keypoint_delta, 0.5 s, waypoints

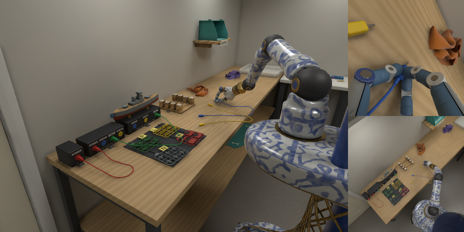R 289 493 1386, -58 57 58, 42 -39 82, 4, tips 0 -15 146, 3 1 145, -10 7 146. Base. Camera 514, 0 41 91, 100 0 0

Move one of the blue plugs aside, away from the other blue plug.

R499501500498503495502498505t500497500i503501500m497502500
